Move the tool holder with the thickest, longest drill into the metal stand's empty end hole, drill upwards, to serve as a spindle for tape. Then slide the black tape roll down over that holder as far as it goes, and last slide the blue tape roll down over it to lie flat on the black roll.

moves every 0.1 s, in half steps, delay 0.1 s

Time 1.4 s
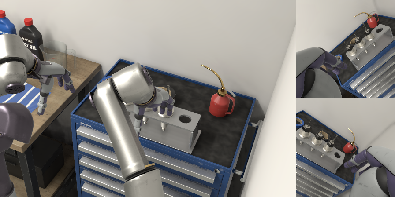C541 R509688443500600499550501587106t516488636i528615637m506616638r482616634 L442689463499600500451500413106t517512636i528385637m506384638r482384634

hold
R503504507501500502500t500506501i499494501m500494500r501494500
R507508516502500504500t500511501i499489501m500488500r501488500
R515516535505500507500t500511501i499487500m500488500r501488500
R523526553507500510500t500512500i499490500m500488500r501489500
R530532563507500512500t500504500i500498500m500500499r500495500
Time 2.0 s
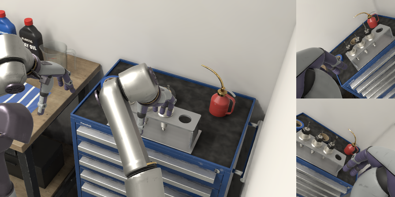C541 R511691449496600501549501587088t517499637i527602638m505604638r483604634 L442689463499600500451500413106t517512636i528385637m506384638r482384634

R531536570510500513500t500512501i500495501m500496500r500495500
R531538571512500512500t500502500i500498500m500497500r500498500
R532538573512500512500t500503499m500495500r500496500
R534538572512500512500t500499499i500499499m500496500
R534538572512500512500i500498499
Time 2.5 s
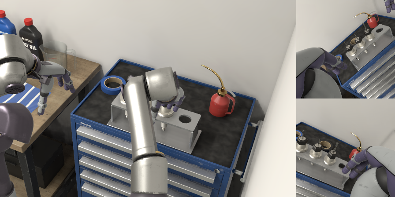C541 R520702470483598510549499587074t517507637i527598638m505598638r484597634 L442689463499600500451500413106t517512636i528385637m506384638r482384634

R531538571512502512500t500514500i499493500m500495500
R531538571512502512500t499500500i500498500m500499500
R532540573513500514500t500498500
R531540571512500512500t500493500i500502500
R529540570512502512500
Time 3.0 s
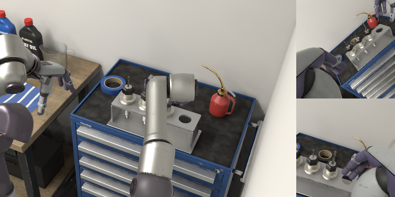C541 R528712490471594520549497587070t516509637i526595638m505595638r484596634 L442689463499600500451500413106t517512636i528385637m506384638r482384634

R527540571512502512500
R528542573512502512500
R526544574512500512500
R520542570514500511500
R516540567514502511500
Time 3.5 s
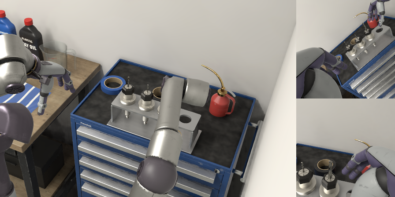C541 R534723510460587530550494586071t516508637i526595638m506595638r484596634 L442689463499600500451500413106t517512636i528385637m506384638r482384634

R511530554510502509500
R506522539507500506500
R503512521504500505500
hold
R498500501
